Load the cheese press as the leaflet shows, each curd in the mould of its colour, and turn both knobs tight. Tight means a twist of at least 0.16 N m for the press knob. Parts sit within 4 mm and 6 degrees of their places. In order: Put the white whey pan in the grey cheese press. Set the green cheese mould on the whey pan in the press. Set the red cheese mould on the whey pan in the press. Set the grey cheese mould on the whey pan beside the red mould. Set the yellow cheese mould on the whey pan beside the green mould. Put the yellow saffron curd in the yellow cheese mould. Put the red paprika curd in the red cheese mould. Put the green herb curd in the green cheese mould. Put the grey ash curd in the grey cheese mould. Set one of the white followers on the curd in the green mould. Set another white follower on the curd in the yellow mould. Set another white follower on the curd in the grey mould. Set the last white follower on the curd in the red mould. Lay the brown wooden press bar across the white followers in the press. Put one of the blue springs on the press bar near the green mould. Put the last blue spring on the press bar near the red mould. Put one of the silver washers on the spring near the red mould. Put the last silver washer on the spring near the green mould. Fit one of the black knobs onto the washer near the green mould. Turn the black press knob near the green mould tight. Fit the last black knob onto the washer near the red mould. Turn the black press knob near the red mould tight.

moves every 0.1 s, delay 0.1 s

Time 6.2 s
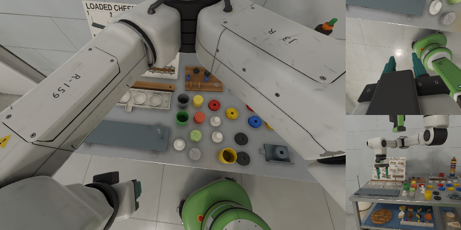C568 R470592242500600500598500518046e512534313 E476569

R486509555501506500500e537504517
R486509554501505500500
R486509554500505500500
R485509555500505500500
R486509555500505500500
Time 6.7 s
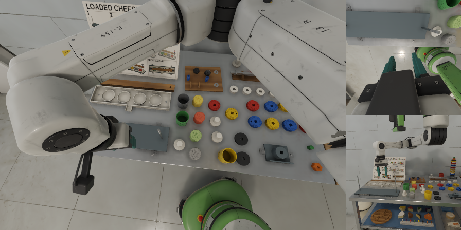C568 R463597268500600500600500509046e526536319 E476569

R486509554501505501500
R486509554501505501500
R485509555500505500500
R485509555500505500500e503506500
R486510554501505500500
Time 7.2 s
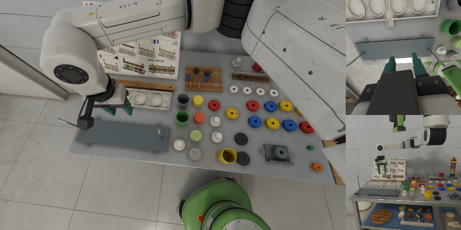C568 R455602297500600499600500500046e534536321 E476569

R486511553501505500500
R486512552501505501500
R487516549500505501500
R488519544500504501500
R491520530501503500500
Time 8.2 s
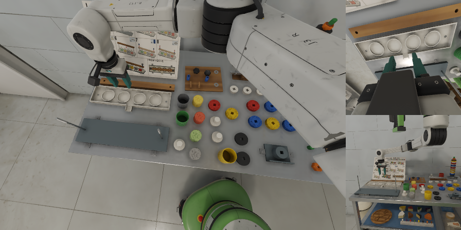C568 R447615330500600500599500489046e527542318 E476569

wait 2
R500499500
R500498500
hold
R500499499
hold
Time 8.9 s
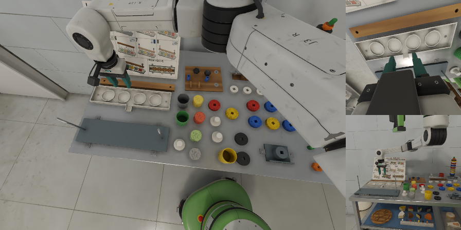C568 R447615330500600500599500489046e527542318 E476569

hold
hold
R500509500
R501520501
R501533501
R501541501
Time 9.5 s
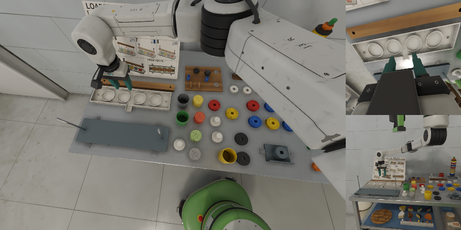C568 R447620330500600500599500489046e527544318 E476569

R501545500
R501543501
R501534501
R500525500500500501460
R500514500500500501460
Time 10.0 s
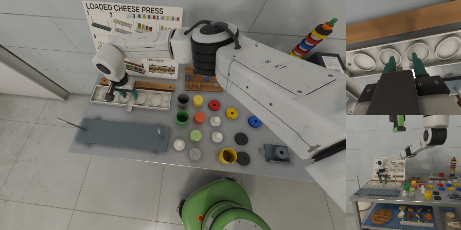C568 R447641331500600500599500489046e523555313 E476569

R500507500500500500460
hold
R500500500
R500499499500500500462
hold
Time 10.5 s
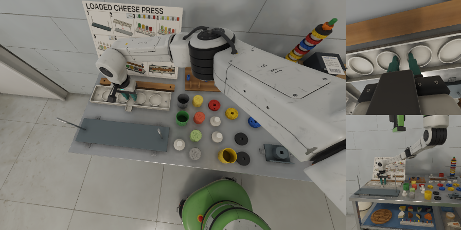C568 R447644331500600500599500489028e522557312 E476569

R500499500
hold
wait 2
R500491500
R500482500
R500469500
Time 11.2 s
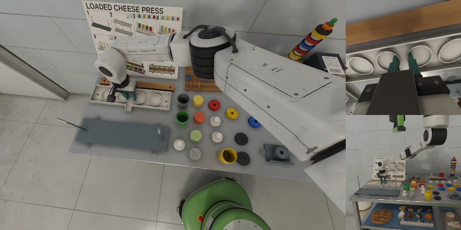C568 R447642331500600500599500489027e523556312 E476569

R500459498
R499453490
R498453481e509480509
R498454474
R497455470
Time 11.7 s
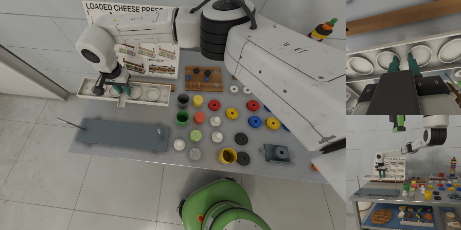C568 R447618324500600500599500489027e528544318 E476569

R496456467
R496457467
R496458466
R496458466
R496459467
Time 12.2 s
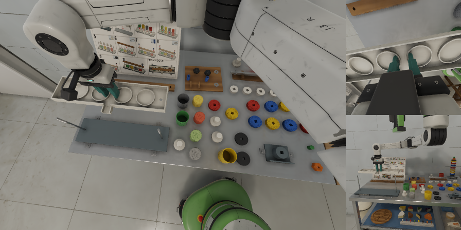C568 R445598309500600500599500489027e527535319 E476569

R496463470
R497472476
R498481483
R499490492
R500496497
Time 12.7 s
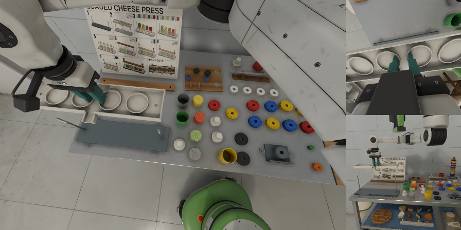C568 R443584296500600500599500489027e523526319 E476569

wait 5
R500500500
hold
hold
hold
R500503494
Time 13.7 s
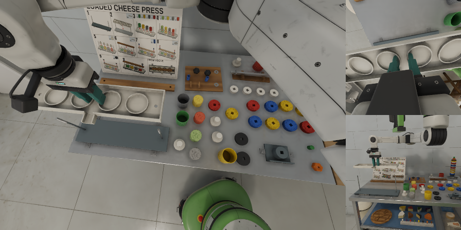C568 R443584296500600500599500489027e523526318 E476569

R501508487
R501515479
R501520476
R501524478e494518496
R501524482
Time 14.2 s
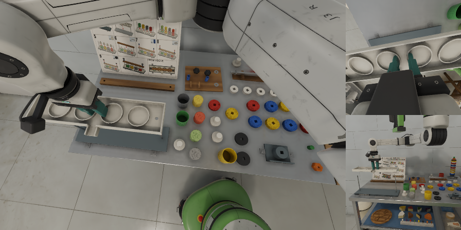C568 R444591287500600500599500489027e521529318 E476569

R500521489
R500517494
R501512498
R501509499
R500506501
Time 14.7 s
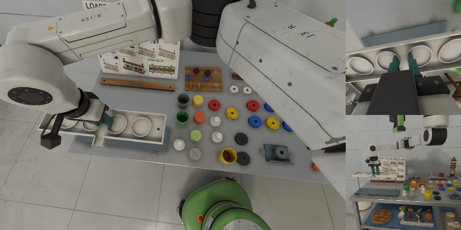C568 R444601283500600500599500489027e519536316 E476569

R500506501
R500503500
hold
hold
R501505500
R501511500
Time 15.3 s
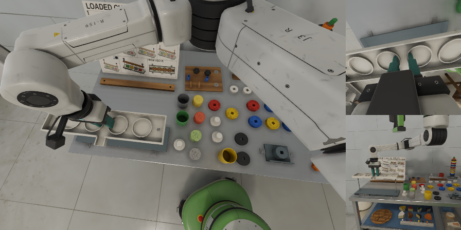C568 R444603283500600500599500489027e519538316 E476569

R500517499
R500518499
R500515500
R500510500
R500506500
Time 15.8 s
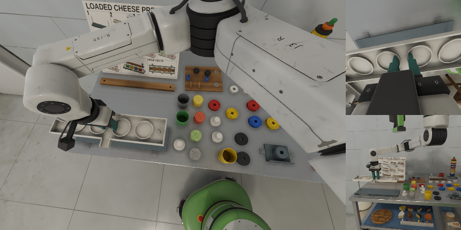C568 R444611283500600500599500489027e519542315 E476569

R500504500
hold
hold
hold
hold
R500496499
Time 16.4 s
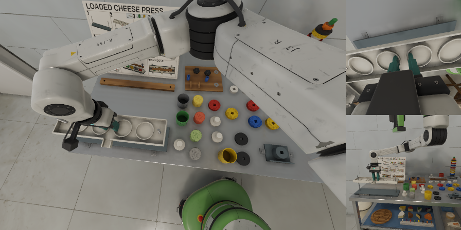C568 R444614283500600500599500489027e519543315 E476569

R500494499
R500494499
hold
hold
R500500500
R500503500
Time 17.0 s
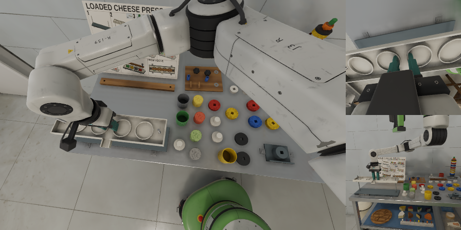C568 R444612283500600500599500489027e519542315 E476569

R500504500
R500503500
hold
hold
hold
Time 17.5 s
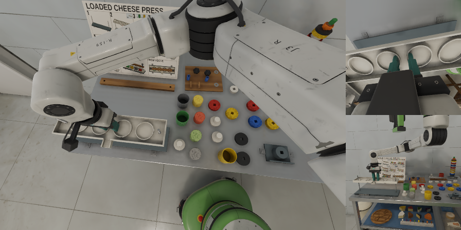C568 R444614283500600500599500489027e519543315 E476569

R501507499
R501516499
R500524500
R500528500
R500530500
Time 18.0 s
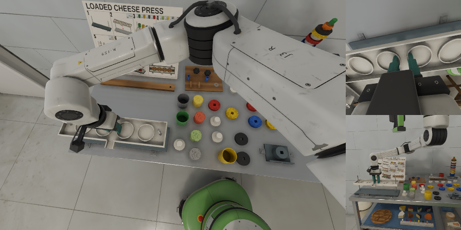C568 R444621283500600500599500489027e519546314 E476569

R500531499
R500530500
R500528500
R501521500e501515494
R500514500500500500512e501511496
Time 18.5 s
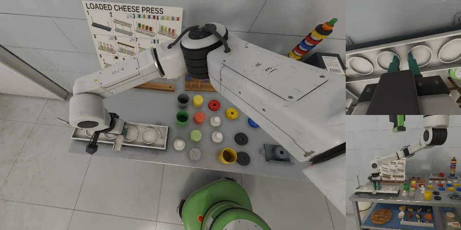C568 R444637283500600500599500489027e518554311 E476569

R500506500
hold
hold
hold
hold
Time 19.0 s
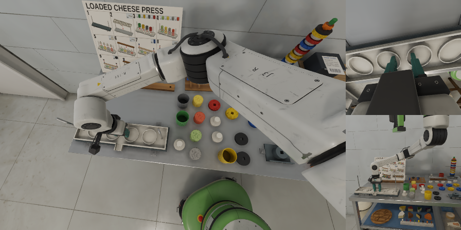C568 R444640283500600500599500489039e518557310 E476569

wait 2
R501492500
R502484501500501500500
R509479507500504500500
R519479514500508500536
R528481522500512500500
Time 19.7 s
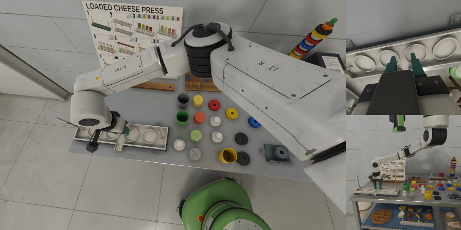C568 R446633285500600500599500485039e520554312 E476569

R533486525500513500500
R527491521500510500500
R518495513500507500500
R513496509500506500500
R516496511500506499500
